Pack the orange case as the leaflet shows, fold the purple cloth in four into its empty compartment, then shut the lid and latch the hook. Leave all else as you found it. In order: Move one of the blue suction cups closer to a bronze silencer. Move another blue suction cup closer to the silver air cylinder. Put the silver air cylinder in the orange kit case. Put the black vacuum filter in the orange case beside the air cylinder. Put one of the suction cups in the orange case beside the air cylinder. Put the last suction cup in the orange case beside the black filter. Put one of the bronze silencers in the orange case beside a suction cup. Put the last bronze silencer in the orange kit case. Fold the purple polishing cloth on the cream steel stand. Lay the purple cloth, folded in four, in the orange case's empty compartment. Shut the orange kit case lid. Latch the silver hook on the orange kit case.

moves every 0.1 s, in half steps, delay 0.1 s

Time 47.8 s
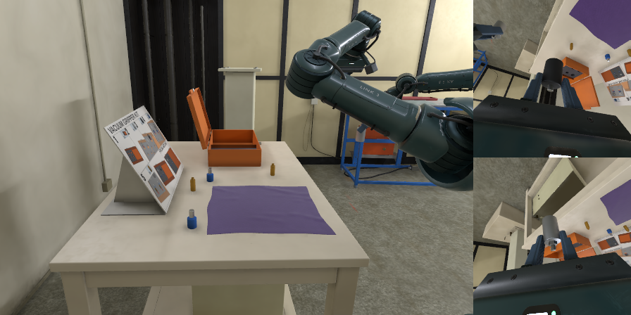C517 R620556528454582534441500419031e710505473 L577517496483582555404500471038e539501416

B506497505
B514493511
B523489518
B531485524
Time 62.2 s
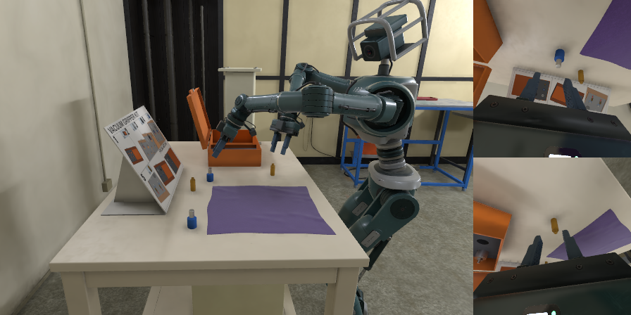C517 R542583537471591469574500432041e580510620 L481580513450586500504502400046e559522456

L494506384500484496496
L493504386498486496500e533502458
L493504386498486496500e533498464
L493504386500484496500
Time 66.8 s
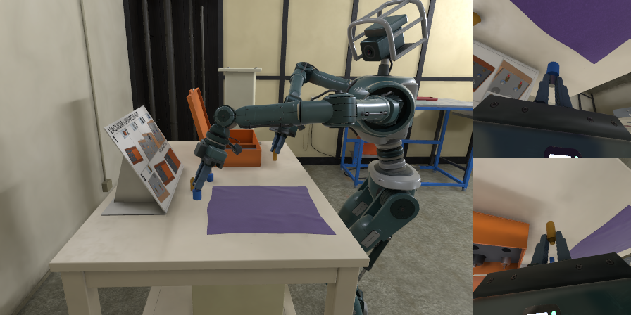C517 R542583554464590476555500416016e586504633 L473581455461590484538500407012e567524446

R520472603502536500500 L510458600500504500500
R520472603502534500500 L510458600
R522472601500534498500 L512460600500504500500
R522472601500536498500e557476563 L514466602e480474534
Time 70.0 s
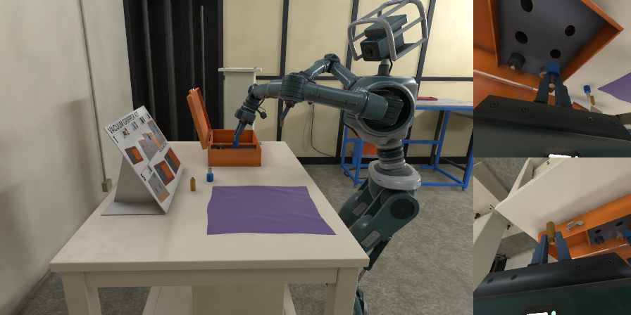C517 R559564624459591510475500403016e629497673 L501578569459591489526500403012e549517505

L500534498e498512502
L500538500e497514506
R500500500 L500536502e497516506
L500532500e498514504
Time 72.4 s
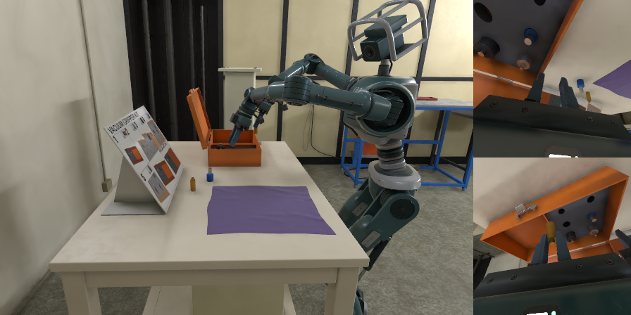C517 R520570596458591506485500401016e593500644 L494580547458591491521500402030e549517485

R463540473 L462514397500506500500
R478528485500498500500 L462512397500508500500e521506428
R491512495 L465510403498506500500
R498504500 L468508414498504500503
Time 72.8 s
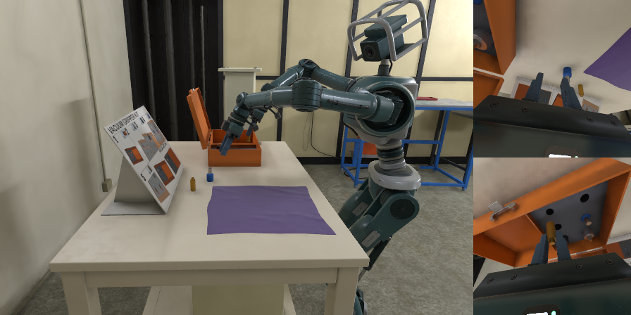C517 R515577592458591506486500401016e588504639 L487582528458591493517500401035e552519473

L477508437500504500500
L485506460
L494502481
hold
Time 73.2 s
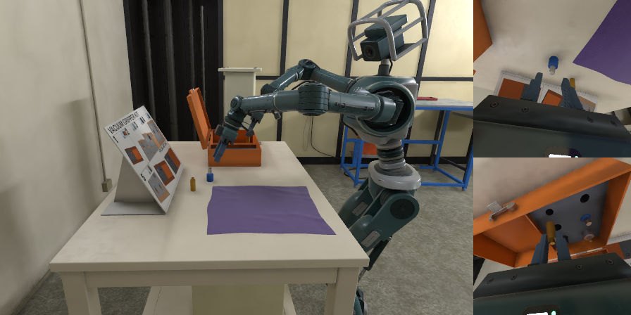C517 R515577592458591506486500401016e588505639 L482584516458591494514500401038e555521464

hold
hold
L494512501
L488528503
L482542502
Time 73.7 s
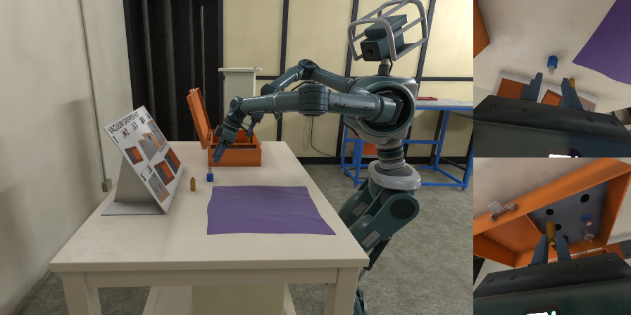C517 R515577592458591506486500401016e588505639 L481586516458591494515500401038e554522466

L478548499
L480544500
L486534498
L492516499
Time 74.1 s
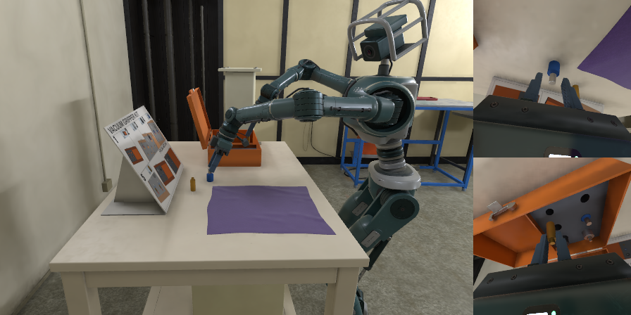C517 R515577592458591506486500401016e588505639 L477595516458591494515500401038e552526469

hold
hold
L500500500500500500462
hold
hold
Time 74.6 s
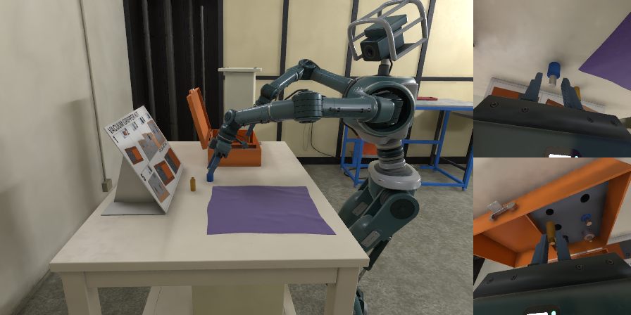C517 R515577592458591506486500401016e588505639 L477596516458591494515500401038e552527469

hold
hold
hold
hold
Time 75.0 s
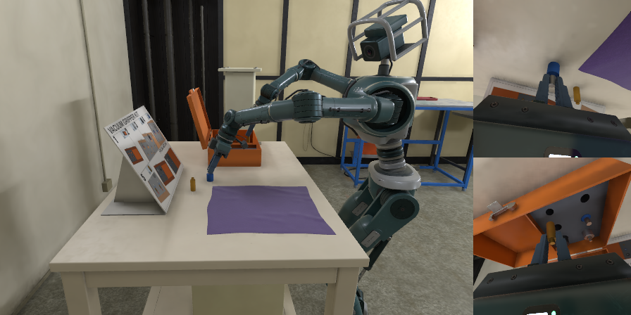C517 R515577592458591506486500401016e588505639 L477596516458591494515500401012e552527469

hold
R505490505 L500486500
R515478512 L502470502
R531464524500504500500 L506446517
R546454536500506500500e540460537 L510428531
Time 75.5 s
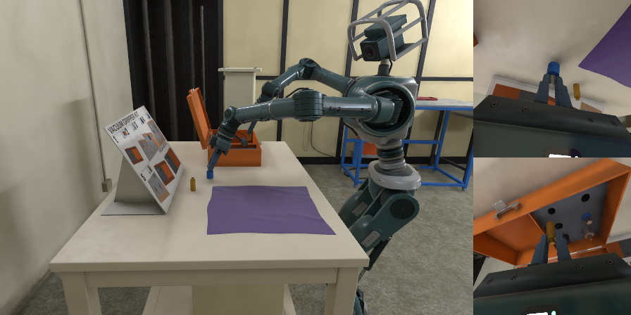C517 R518573594458591506486500401016e591502642 L477590517458591494515500401012e553524469

R563452548500506500500 L514414548
R576460557500506500500 L519412557
R583476562500508498500 L524420571
R585488562500508498500 L526434584e494458552
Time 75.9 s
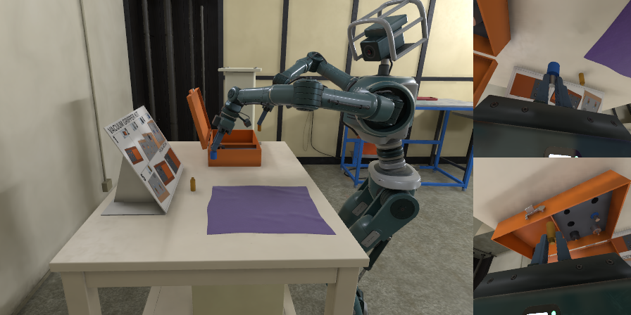C517 R531565604458590508482500402016e600496651 L480574527458591494515500401012e552518472

R585496564500508498500 L527458594
R585500564500506498500 L530476602
R582502560500506498500e578504556 L532490606
R572502553500506500500 L532496606
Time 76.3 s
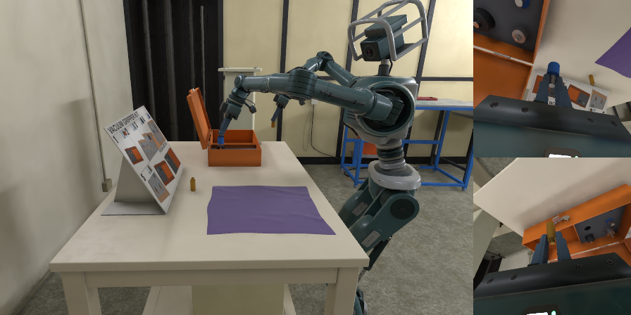C517 R551564618459591510476500403016e620495667 L487566550458591494515500401012e550512489

R552500538500504500500 L534504607
R531500524 L532508606
R515500512 L530518604
L530530600
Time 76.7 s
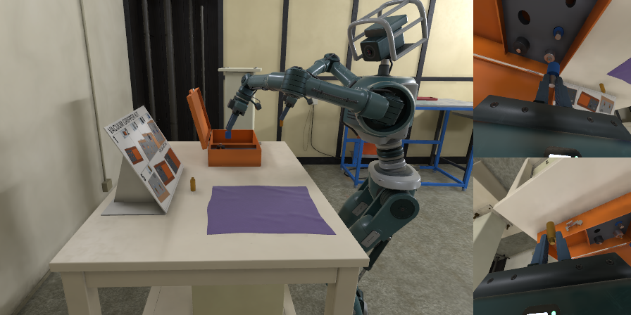C517 R559564623459591510475499403016e628497672 L494567570458591493515500401012e550512503

L530540590
R498500500500502500500 L523544577
L516536554
L510524533
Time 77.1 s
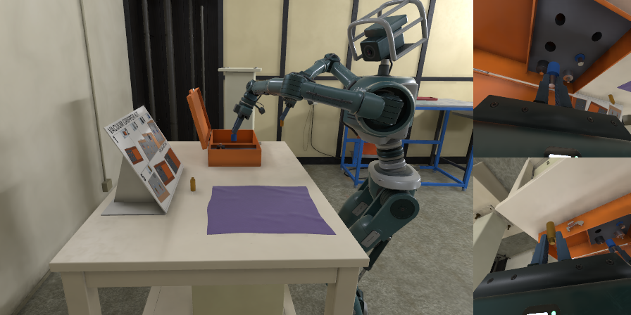C517 R559564624459591511474500403016e629497673 L500576589458591494515500401012e552518523

L504510515
hold
hold
hold
hold
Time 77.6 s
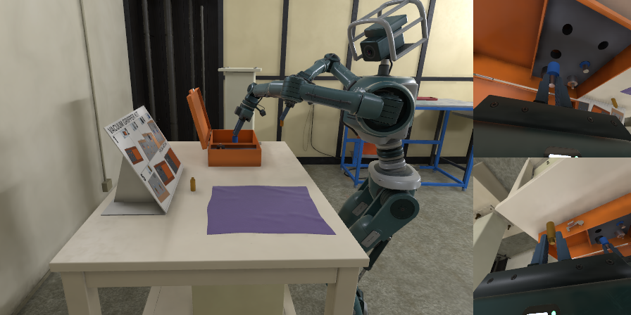C517 R559564624459591511474500403016e629497673 L500577590458591494515500401012e553519525

L500512498
L500524498
L500536498
L500540500
L500538500
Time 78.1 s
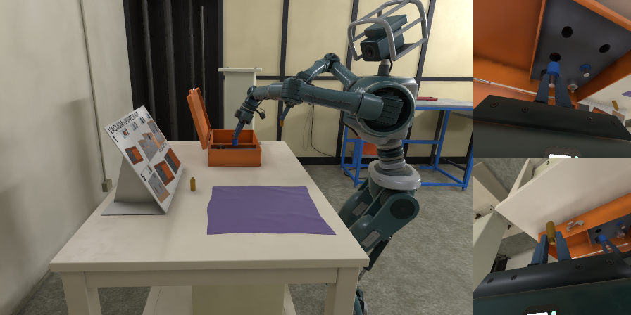C517 R559564624459591511474500403016e629497673 L500582590458591494515500401012e552521525

L500530500
L500530500
L500532500
L500532500
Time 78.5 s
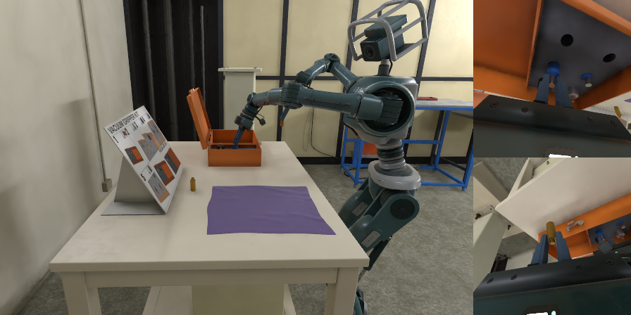C517 R559564624459591511474500403016e629497673 L500590590458591494515500401012e552526526

L500528500
L500516500
hold
L500500500
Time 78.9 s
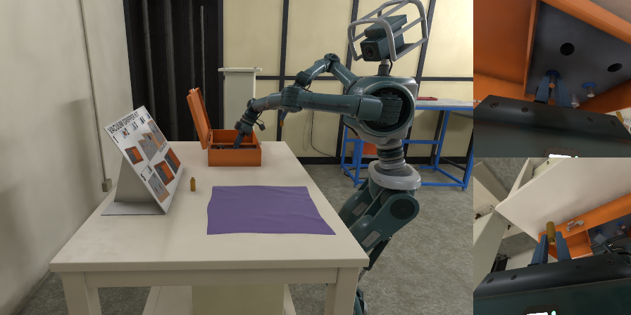C517 R559564624459591511474500403016e629497673 L500595590458590494515500401012e552528526

hold
L500500500500500500513
hold
hold
hold
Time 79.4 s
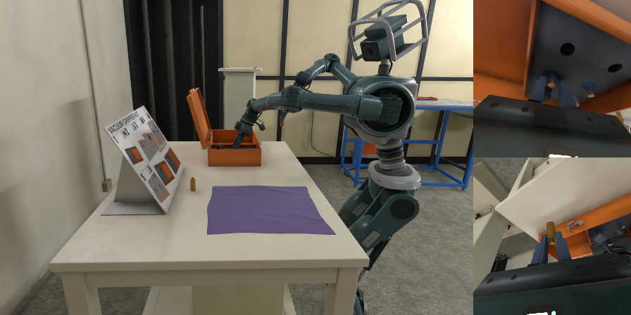C517 R559564624459591511474500403016e629497673 L500595590458590494515500401025e552528526

L500498500
R491500493500498500500 L500488500
R478500483 L500470500
R458500467500496500500 L502444500
R439500455500496500500 L503424494
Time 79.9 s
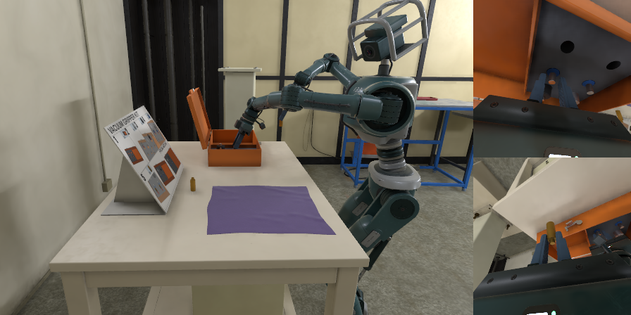C517 R556564621459591510475500403016e623496670 L500590590458590494515500401025e552525525

R424500443500494500500e424484443 L496432469500502500500
R415500438500494502500e423488435 L485456438500502500503
R413500435500494502500 L474482412500502500500
R413506435500492502500 L470498400500504500504
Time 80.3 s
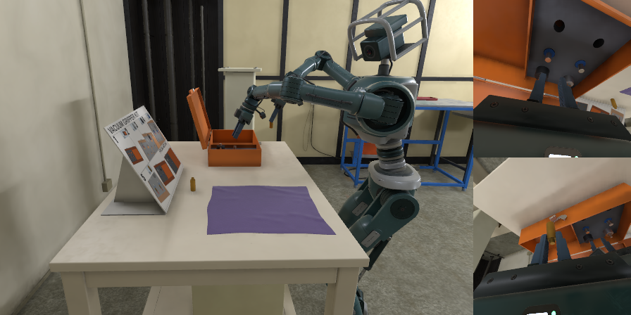C517 R542564611459591509478500402016e611493660 L499579584458590494514500401026e551519518

R417518438500492500500 L466508395
R420532442500492500500 L466508395500504498500
R431544450500494502500 L466508395
R444548459500494502500 L466508395500502500503e506500418
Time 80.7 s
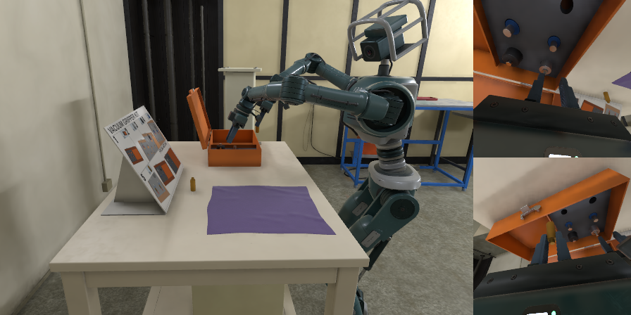C517 R524568598459591507483500401016e596498647 L492579563458591496511500401030e548518498

R463540473 L466508395498504502500e511498421
R480526485500498502500 L466506395
R491512495 L466506395500502500500
L466508393500502498504
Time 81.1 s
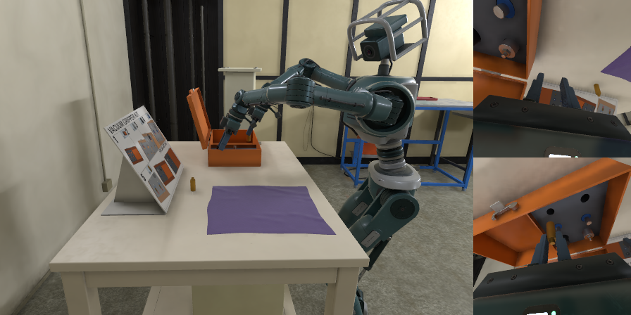C517 R515577592458591506486500401016e588504639 L484581538457590496509500400033e551519477

R500500500 L466508393500504500500
L466508395500504500500
L466506395
L466506397500502500503
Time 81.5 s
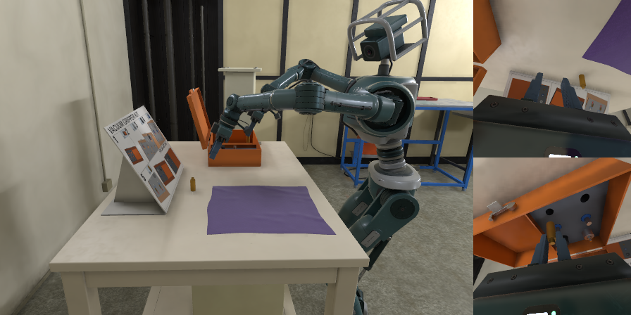C517 R515577592458591506486500401016e588505639 L476583515458591498506500400037e555522465

L469508402500504500500
L472508412
L479504435
L487500460
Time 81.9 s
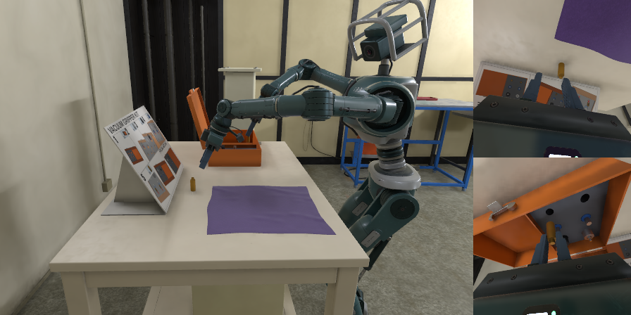C517 R515577592458591506486500401016e588505639 L470584496458591499504501400040e558525459

L494500483
hold
L500500500
hold
R500502500 L500502500
R500512498 L496508502
